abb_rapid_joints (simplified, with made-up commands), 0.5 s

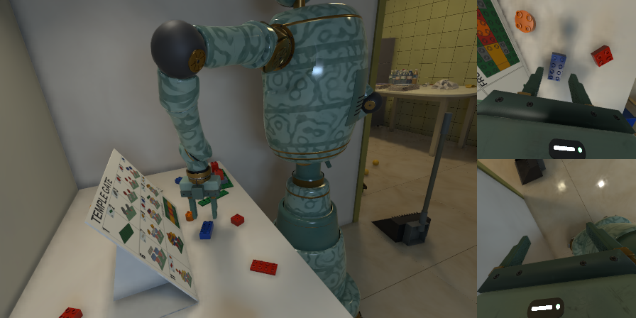R joints -44 9 0 117 134 111 113, 26 -335 732, -34 -30 -89, -62 78 -3, 110. L joints 38 94 -97 124 56 -45 4, 168 439 826, 1 1 -100, -87 -49 -1, 50. Torso joints 396. Base. Camera -290 874 1240, 55 -75 -37, -83 -56 -8
T_ROB_R: MoveAbsJ [-43.6,8.7,-0.2,117.2,134.1,110.6,113.4], v10, fine, tool0;
T_ROB_R: g_MoveTo 110.0;
T_ROB_L: MoveAbsJ [38.2,94.4,-97.4,124.1,55.6,-45.4,3.6], v10, fine, tool0;
T_ROB_L: g_MoveTo 50.5;
Set_torso [396.3];
Set_base [0.0,0.0,0.0];

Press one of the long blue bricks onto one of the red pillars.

T_ROB_L: MoveAbsJ [37.3,92.4,-98.3,121.7,53.4,-44.0,5.4], v30, fine, tool0;
